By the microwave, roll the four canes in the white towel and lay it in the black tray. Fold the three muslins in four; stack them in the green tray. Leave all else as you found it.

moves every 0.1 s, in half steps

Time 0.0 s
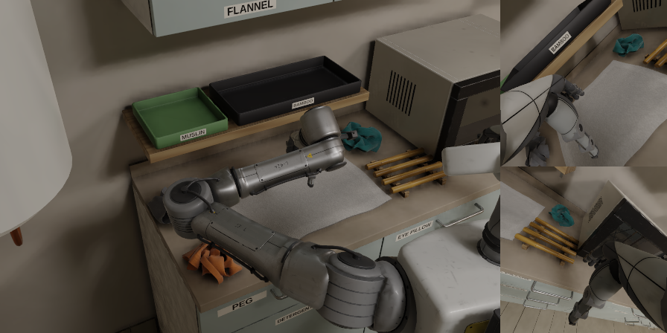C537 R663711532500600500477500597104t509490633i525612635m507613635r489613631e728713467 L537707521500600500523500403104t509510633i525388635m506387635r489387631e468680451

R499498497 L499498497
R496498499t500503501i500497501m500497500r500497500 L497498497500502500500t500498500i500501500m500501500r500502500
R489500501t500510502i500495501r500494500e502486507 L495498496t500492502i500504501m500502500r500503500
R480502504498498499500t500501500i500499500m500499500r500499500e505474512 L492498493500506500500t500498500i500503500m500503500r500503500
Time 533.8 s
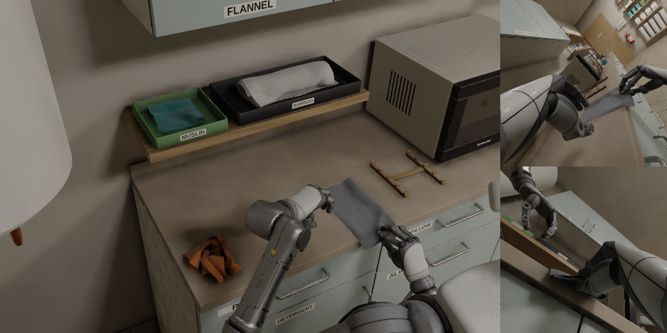C537 R589745498455507589497400506000t517540636i525554636m507557637r489552632e694762423 L544722491531585543438553442035t514475634i525424635m507424635r489423631e488742389

Rt503524491e489510475
Rt503524491e485512468
R503496499496500499500t503524491
R503494499492500498500t503524491
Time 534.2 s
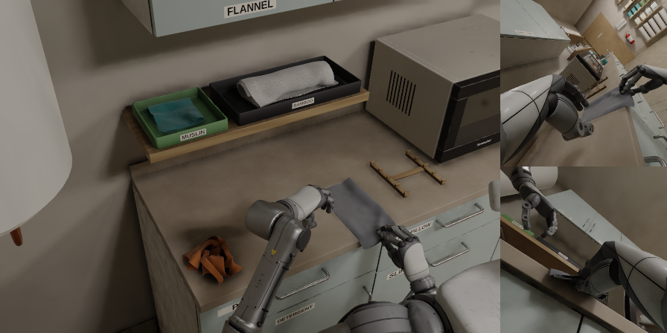C537 R589745498455508589496400507000t517540636i525554636m507557637r489552632e692764417 L544722491531585543438553442035t514475634i525424635m507424635r489423631e488742389

R503486497487500494500t503524491
R502480494480500489500t503524492
R502476492473500487500t503524492
R502472492468502483500t503524491
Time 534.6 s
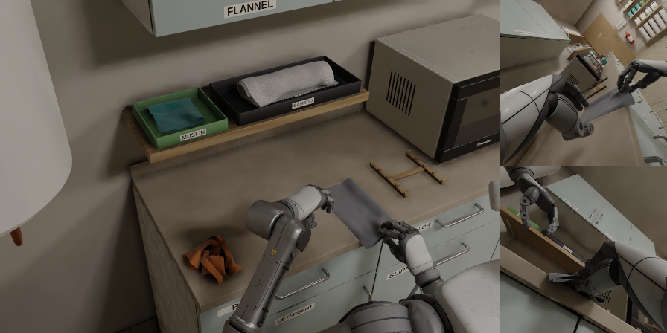C537 R589742497457527586488404524000t517540636i525555636m508557637r489552632e691766409 L544722491531585543438553442035t514475634i525424635m507424635r489423631e488742389

R504468493468502483500t503524491e417528400
R504466493473500487500t503524491e420518428
R506468496474500490500t503524491e463506492
R505472497473502487500t503524491e507496557
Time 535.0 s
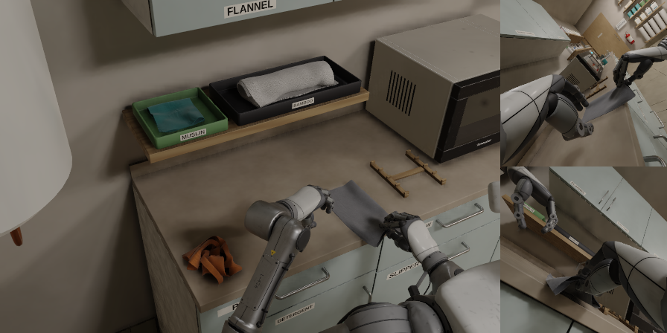C537 R590736496460548578479412543000t517540636i525555636m508557637r489552632e678770396 L544722491531585543438553442035t514475634i525424635m507424635r489423631e488742389

R501476496469502484500t503524491e518490588
R502474494469500484500t503524491
R501472492471500485500t503524491
R501470490471500485500t503524491
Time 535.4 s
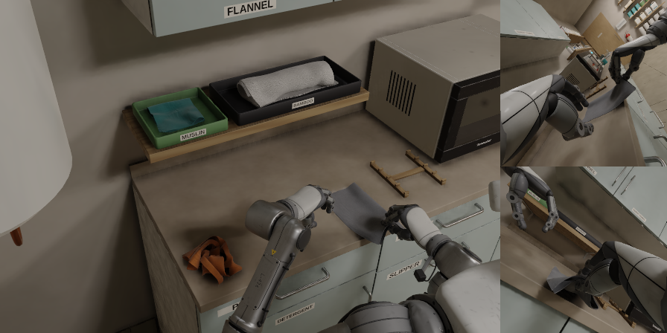C537 R590732495466567566470426559000t517540636i525555636m508557637r489552632e679768412 L544722491531585543438553442035t514475634i525424635m507424635r489423631e488742389

R503466490469500484500t503524491e471478590
R505464491469500484500t503524491e471468604
R506466494469502484500t503524491e460466599
R506466494469502484500t503524492e455462595
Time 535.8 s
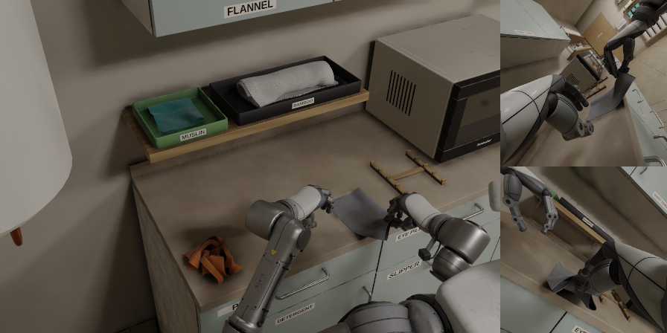C537 R591727493474581552463441572000t517540636i525555636m508557637r489552632e672763431 L544722491531585543438553442035t514475634i525424635m507424635r489423631e488742389

R505464491471500486500t503524492e459452596
R505464491471500486500t503524491e465446596
R506468494473502485500t503524491e468442588
R504470495475502486500t503524491e473444577
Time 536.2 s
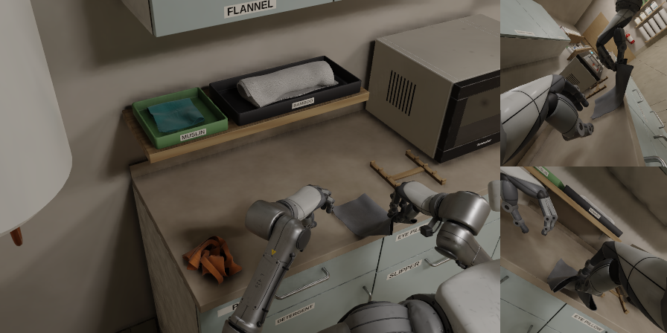C537 R592720491484593533458463583000t517540636i525555636m508557637r489552632e665752450 L544722491531585543438553442035t514475634i525424635m507424635r489423631e488742389

R498470493480498489500t503524491e493436582
R481464488489490494500t503524491e556380625
R492478491489496494500t503524491e614320650
R521494500485506493500t503524491e635284629
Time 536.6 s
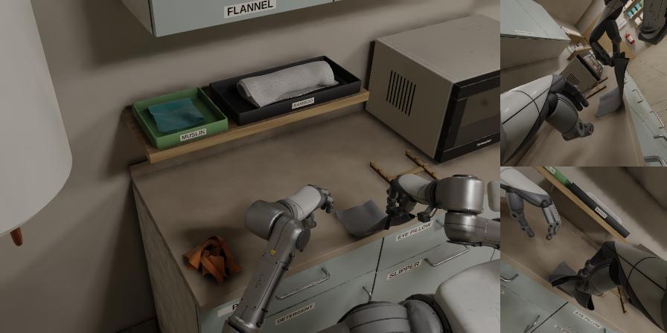C537 R590716489489596524454474585000t517540636i525555636m508557637r489552632e674728474 L544722491531585543438553442035t514475634i525424635m507424635r489423631e488742389

R527500502485508495500t503524491e583358569
R515496500t503524491e531448521
Rt503524491
Rt503524491
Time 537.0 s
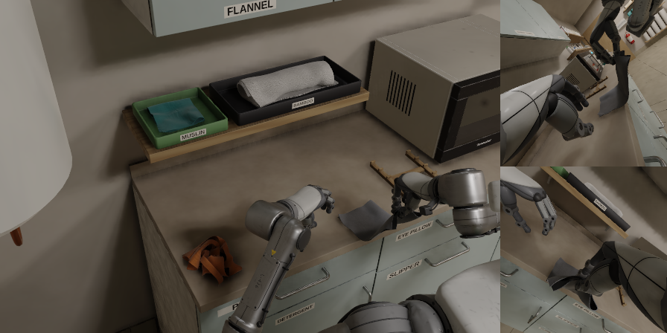C537 R593715489491598519456479587000t517540636i525555636m508557637r489552632e684710482 L544722491531585543438553442035t514475634i525424635m507424635r489423631e488743389

Rt503524491
Rt503524491
Rt503524491
Rt503524491
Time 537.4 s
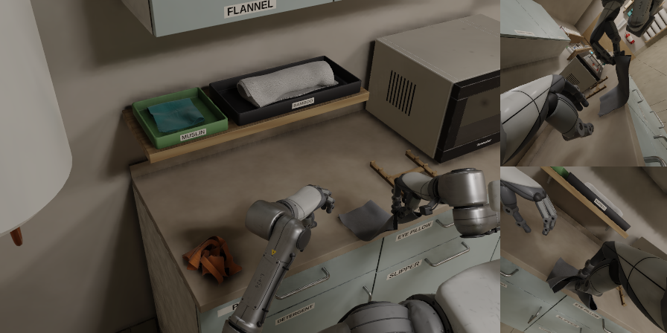C537 R593715489491598519456479587000t517540636i525555636m508557637r489552632e684711482 L544722491531585543438553442035t514475634i525424635m507424635r489423631e488742389

Rt503524491
Rt503524491
Rt503524491
R501496496t503524491
R501492496496498499500t503524491
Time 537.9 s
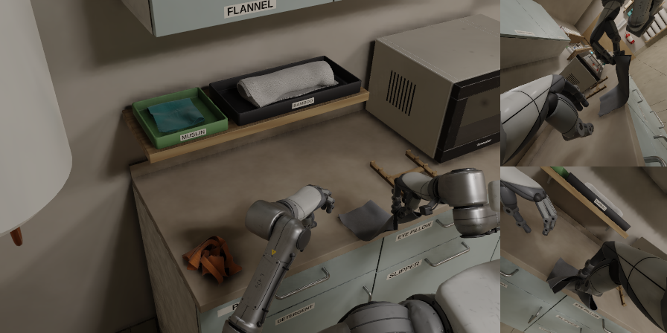C537 R593715489491598519456479587000t517540636i525555636m508557637r489552632e684711482 L544722491531585543438553442035t514475634i525424635m507424635r489423631e488742389

R501490496494498498500t503524491
R503488499493498496500t503524491e501478509
R502490501491498495500t503524491e505468512
R501492504489498494500t503524491e511466512
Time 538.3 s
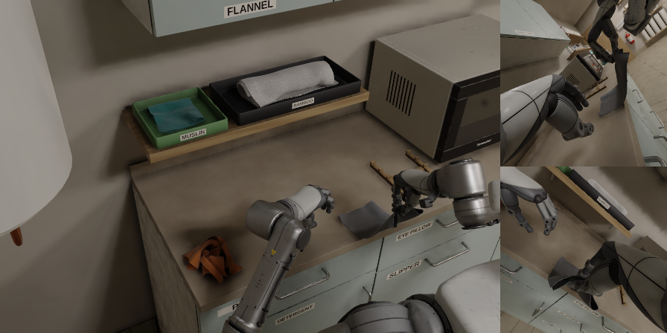C537 R593714489494599514454485588000t517540636i525555636m508557637r489552632e684706484 L544722491531585543438553442035t514475634i525424635m507424635r489423631e488742389

R497496510489498494500t503524491e507466511
R494502519489498494500t503524491e509458511
R490504526489498494500t503524491e513458513
R489504528487498494500t503524491e503470509
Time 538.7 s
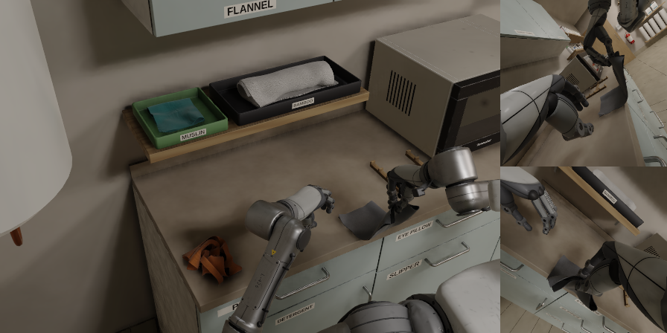C537 R591714492498600506452494588000t517540636i525555636m508557637r489552632e685698487 L544722491531585543438553442035t514475634i525424635m507424635r489423631e488742389

R489506528487500494500t503524491e494484506
R487508527487500494500t503524491e488492505
R486510529487498494500t503524491e486494504
R485512529487498494500t503524491
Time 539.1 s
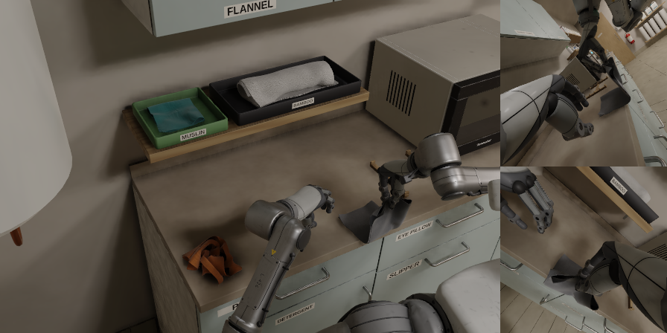C537 R588717499504600495451507587000t517540636i525555636m508557637r489552632e683695488 L544722491531585543438553442035t514475634i525424635m507424635r489423631e488742388

R484516531487498494500t503524491
R484518531487498494500t503524492
R486520531487498494500t503524492
R486524531487498494500t503524491
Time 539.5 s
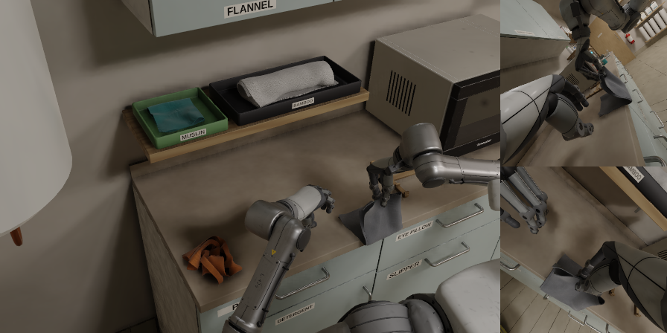C537 R585721505509598485451518585000t517540636i525555636m508557637r489552632e678694489 L544722491531585543438553442035t514475634i525424635m507424635r489423631e488742388

R485526529486498491500t503524491
R485528529486498491500t503524491
R485526527487498494500t503524491
R488524524485500493500t503524491
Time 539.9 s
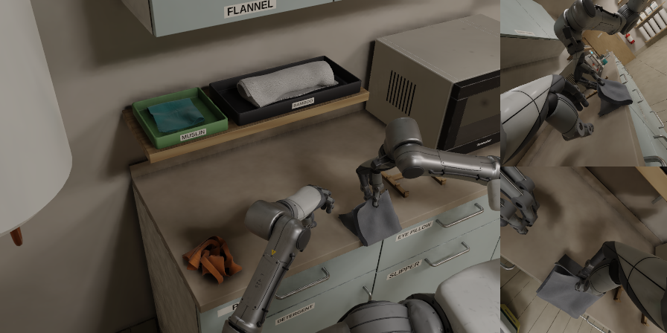C537 R581727511516595474451530582000t517540636i525555636m508557637r489552632e672694489 L544722491531585543438553442035t514475634i525424635m507424635r489423631e488742388

R491520520484500491500t503524491
R492518518484500491500t503524491
R493516517484500491500t503524491
R493516515482500490500t503524491
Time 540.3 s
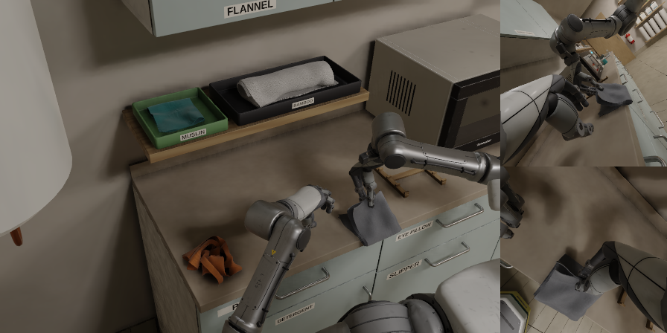C537 R580731515523590462454544577000t517540636i525555636m508557637r489552632e665693490 L544722491531585543438553442035t514475634i525424635m507424635r489423631e488742388

R493516515483500488500t503524491
R493518515483500488500t503524491
R494522513481500488500t503524491
R494522513478500489500t503524492
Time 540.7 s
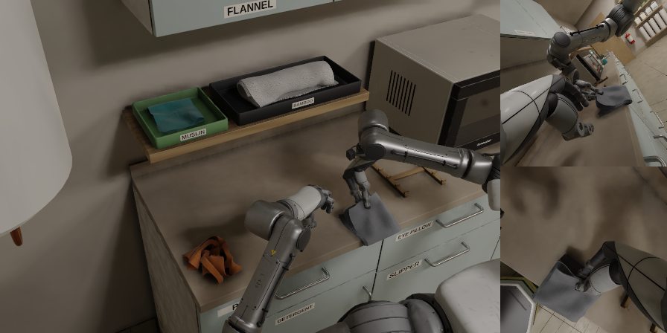C537 R578735517531581450459559570000t517540636i525555636m508557637r489552632e656691490 L544722491531585543438553442035t514475634i525424635m507424635r489423631e488742388

R494522511480500489500t503524492
R496518507486500491500t503524491
R499510504492500493500t503524491
R502504501495500496500t503524491
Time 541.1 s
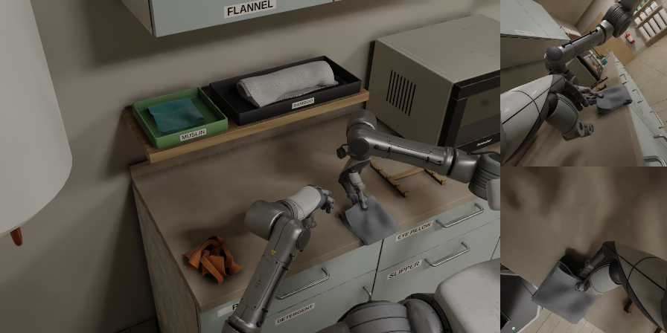C537 R577738519535573442463568563000t517540636i526555636m508557637r489552632e647690488 L544722491531585543438553442035t514475634i525424635m507424635r489423631e488742388

Rt503524491
Rt503524491
Rt503524491
Rt503524491
Rt503524491
R502498501t503524491
R499500504498500499500t503524491
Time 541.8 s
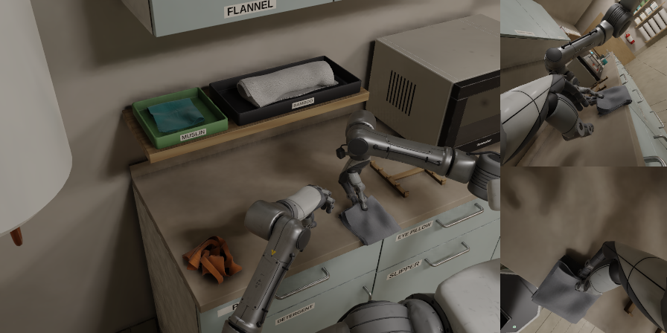C537 R577739519535573442463568563000t517540636i525555636m508557637r489552632e646690488 L544722491531585543438553442035t514475634i525424635m507424635r489423631e488742388

R498500508497500497500t503524491
R498502508497500497500t503524491
R499500504498500499500t503524491
Rt503524491
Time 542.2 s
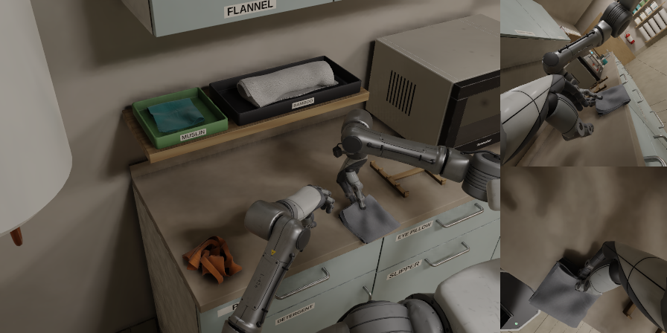C537 R576739521537571440464570561000t517540636i525555636m508557637r489552632e642689488 L544722491531585543438553442035t514475634i525424635m507424635r489423631e488742388

R503496499500500500500t503524491
Rt503524492
Rt503524492
Rt503524491
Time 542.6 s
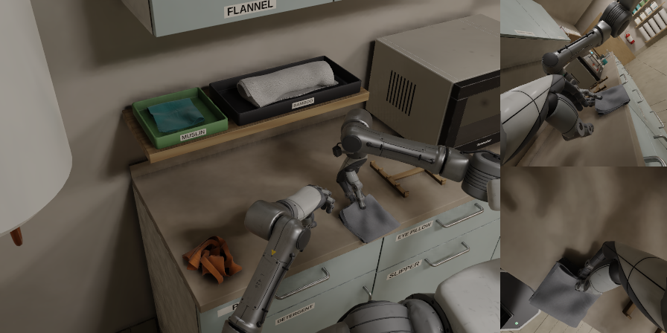C537 R576739521537571440464571561000t517540636i526555636m508558637r489552632e642689488 L544722491531585543438553442035t514475634i525424635m507424635r489423631e488742388

Rt503524491
R503498499t502519493i497491496m499493496r500502500
R502496501t502513496i498495498m499495497
R499492502t501504498i500503500m499500498r500507500
R499490504t501506499i500502500m499498499r500503500
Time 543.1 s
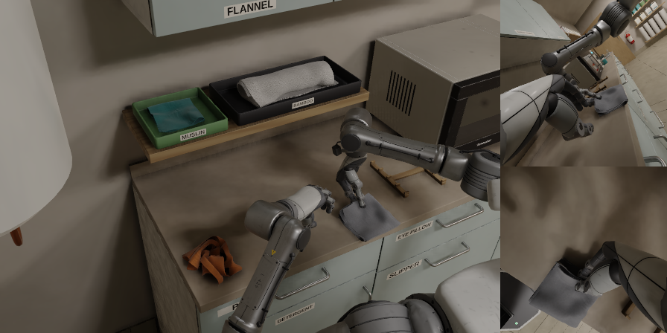C537 R576738521537571440464571561001t517539636i525555636m507558636r489556631e641688488 L544722491531585543438553442035t514475634i525424635m507424635r489423631e488742388

R498490508t501504498i500506499m499501498r500505500
R497490510t501507498i501507500m499499499r500501500
R495490509t501503498i501510499m500503499r500504500
R496492507t500497498i500511497m500507499r500507500
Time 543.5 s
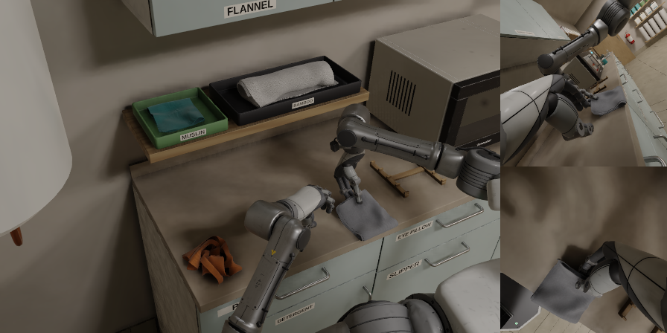C537 R574737524537571440464571561003t517543634i526564636m506559635r489559631e638686487 L544722491531585543438553442035t514475634i525424635m507424635r489423631e488742388

R499494504t499491499i499512498m500511499r500509500
Rt498488500i499507500m500511500r500510500
Rt498490501i500503502r500508500
hold
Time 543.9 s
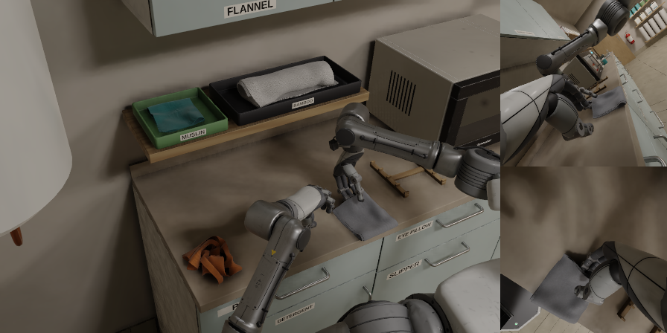C537 R574736524537571440464571561024t516532634i525573635m506571635r489570631e637685487 L544722491531585543438553442035t514475634i525424635m507424635r489423631e488742388

hold
Ri500499500r500501500
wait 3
R502496501
R501494504t500499500m500501500r500501500
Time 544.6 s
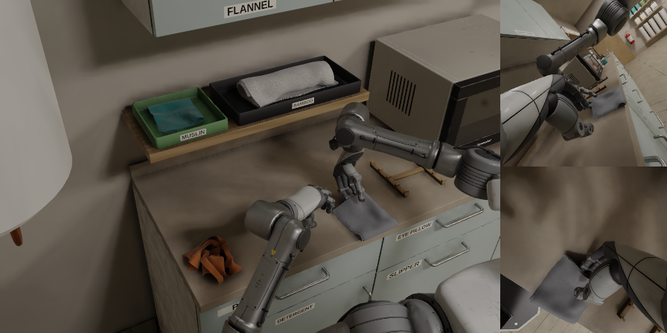C537 R574736524537571440464571561026t515530634i525572635m506572635r489572631e637685487 L544722491531585543438553442035t514475634i525424635m507424635r489423631e488742388

R497492510502500501500
R494490513503500503500i500501500
R493488515503500503500
R493486515505500504500t500499500m500501500r500501500
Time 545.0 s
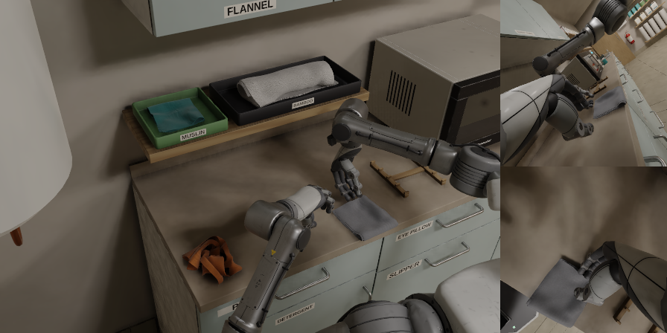C537 R572734528536572441463569562028t515529634i525573635m506573635r488573631e633683486 L544722491531585543438553442035t514475634i525424635m507424635r489423631e488742388

R495478515507498504500i500501500
R500470515511496506500t500499500i500501500m500501500r500501500
R505464512513494506500
R507460511514492509500t500499500i500501500m500501500r500501500
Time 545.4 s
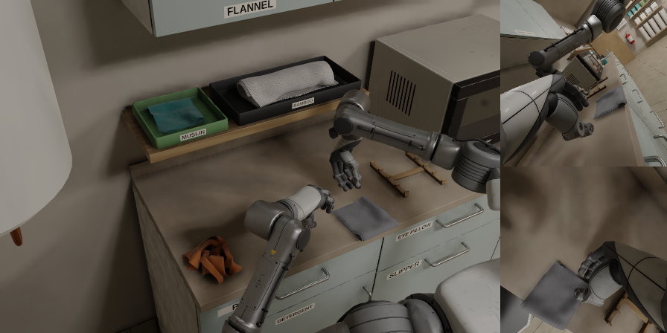C537 R571729532535578448458563566030t515528634i525574635m506574635r488574631e634680487 L544722491531585543438553442035t514475634i525424635m507424635r489423631e488742388

R508466509512492508500t500499500i500501500
R506474506508494507500
R506486502
R503494499
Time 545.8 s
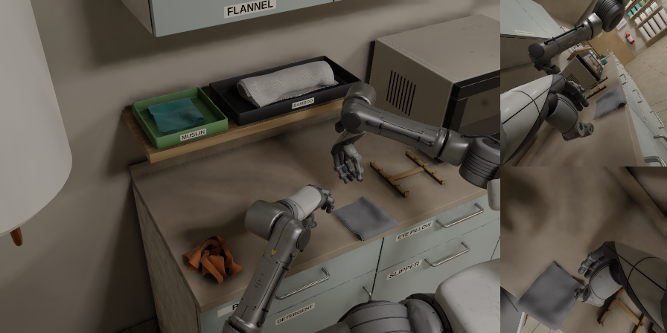C537 R572724533533582453453557567031t515527634i525574635m506574635r488575631e639679488 L544722491531585543438553442035t514475634i525424635m507424635r489423631e488742388

hold
hold
R505496497502498501500t500499500m500501500r500501500 L507496498500498500500t500501500i500499500m500499500r500499500
R509494499503494503500i500501500 L512498495501496498500t500502500i500498500m500498500r500498500
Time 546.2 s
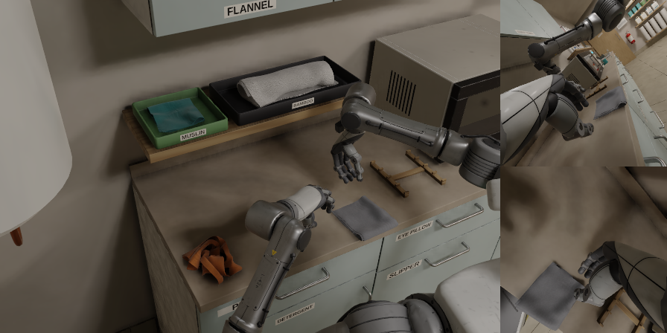C537 R572724533533582454453557567032t515527634i525574635m506575635r488575632e639679488 L544722491531584543439553441036t514475634i525424635m507423635r489422631e488742389

R515490500505490504500 L518498495503492499500
R519488500506486506500t500499500i500501500m500501500r500501500e531494508 L525500493503488499500i500498500
R523486499508482507500e539498508 L532500493501484496500t500501500m500499500r500499500
R527482500510478509500t500499500i500501500 L538498493501480496500t500501500i500498500m500498500r500499500
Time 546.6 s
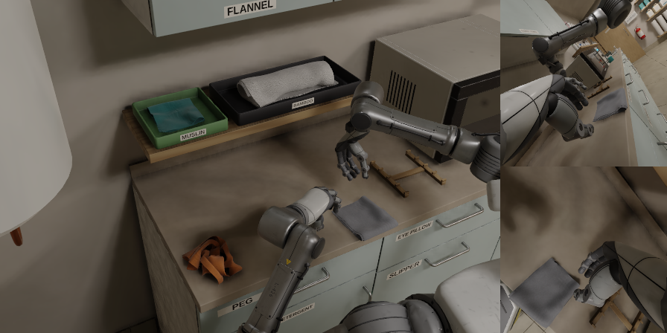C537 R576722534535586462443551564034t515526634i525576635m506576635r488576632e646679490 L549722490529583547446555436039t514477634i525421635m507421635r489421631e494748388

R529482501512476510500t500499500 L542498493503478497500t500501500i500499500
R531482502513474513500t500499500i500501500m500501500r500501500 L542498493505478497500t500502500i500499500r500498500
R534484500510472514500t500499500 L542498493506476496500i500499500
R535482501510472516500t500499500i500501500 L544498493506476496500t500502500m500499500
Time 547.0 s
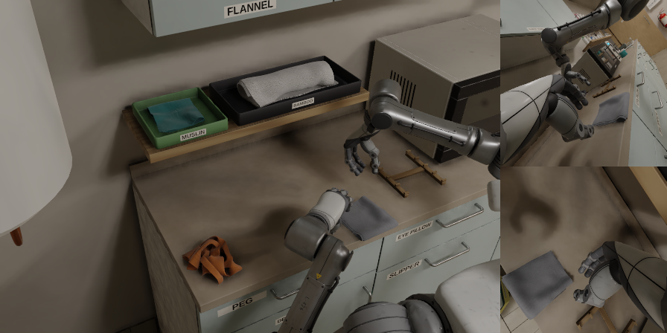C537 R581719535533591475429541557035t514525634i525576636m506577635r488577632e658680492 L556722490524581553457558431042t514478634i525420635m507420635r489419631e508757389

R535484501510472516500 L542498494506476496500i500499500
R537486501510472516500t500499500i500501500m500501500r500501500 L539500498506476496500t500502500i500498500m500498500r500499500
R534490500508474515500 L538502500506476496500t500501500
R532492500507476517500t500499500 L537504501508474496500t500501500r500498500e585524490
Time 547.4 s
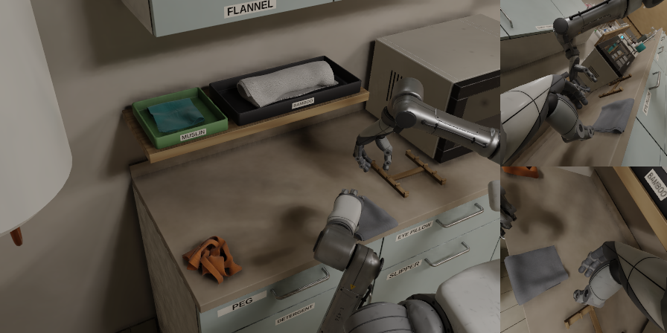C537 R588717537525596489413527542037t514524634i525578636m506578635r488578632e671683492 L565722490516578561474563427046t514480634i525418635m507418635r489418631e526764389

R532496498507476517500 L537510503509472497500t500501500e574520480
R535498496507476517500t500499500m500501500 L539514502512472495500t500502500i500499500m500499500e570518472
R535498495507476519500 L541518503514470496500r500499500e572518464
R538500493506474521500t500499500i500501500r500501500 L541522505516468497500i500498500m500498500r500499500e577514462
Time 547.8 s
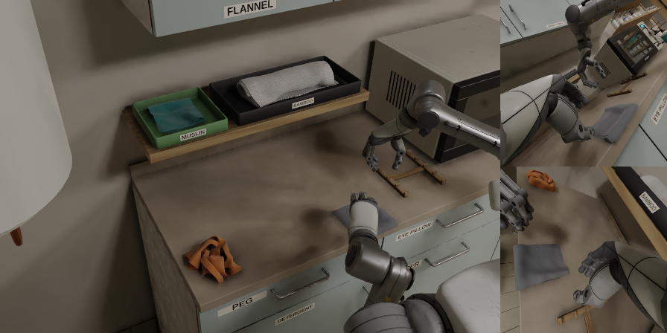C537 R594717537515599497405515529038t514524634i525578636m506578635r488578632e683688490 L572725491506573568489568428048t513481634i525417635m507417635r489417631e542768384

R540502492503472522500 L541526505516466497500t500501500e576510459
R543502491503472524500 L541528505516468497500t500501500r500498500e573506462
R543502491502472526500 L539528504517468499500t500501500i500499500e563502468
R544502489502472526500t500499500 L536528505516470501500t500502500i500499500m500499500e549500478
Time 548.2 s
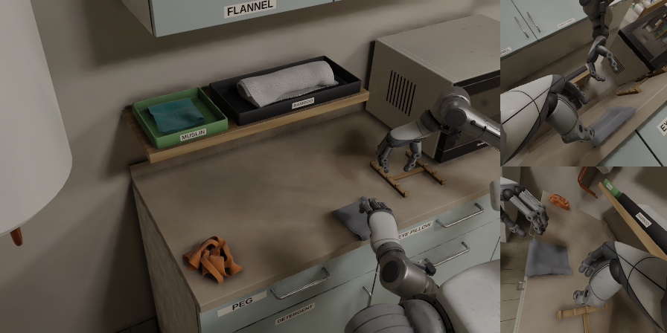C537 R602717536498600501400497509039t514523634i525579636m506579635r488579632e695694485 L580730493490565575507576435050t513482634i525416635m507416635r489415631e558770375

R543502491501474523500 L534528507514472502500e529498495
R539504489499474523500i500501500m500501500r500501500 L530528505514474502500i500499500m500498500r500499500e512498510
R537504489497474522500 L523526505514476502500t500501500i500499500e495498523
R535504488495476522500 L517526505512478502500e485498533
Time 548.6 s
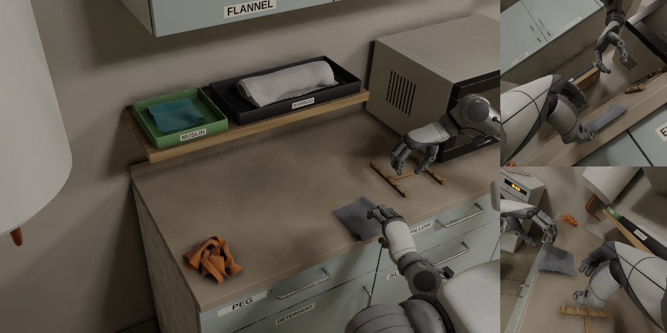C537 R611718534478598498403478488041t514522634i525579636m506579635r488580632e703699481 L586737494473556578518583447054t513484634i525415635m507414635r488414631e561770376

R532502491496478520500 L513524506508482502500e489496534
R530504491496480518500t500499500 L510524507508484502500e493496534
R526502491496484513500 L507526511508484502500e490494539
R519502493496488511500i500501500m500501500 L504528514507484504500e485492546
